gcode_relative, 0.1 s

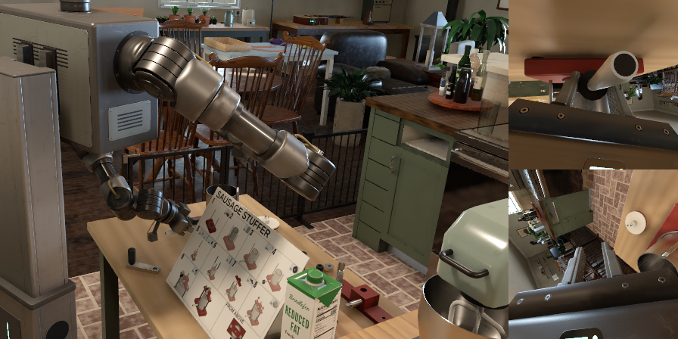R 545 -189 320, 82 0 -58, -58 0 -82, 29. L 443 -27 55, 79 -17 -58, 37 90 23, 45. Base. Camera -721 -1045 852, 77 53 -36, 59 -80 7

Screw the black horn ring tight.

T2 G91 G1 X0.3 Y0.2 Z0.5 A6.5 B-2.7 C-0.2 S35.0
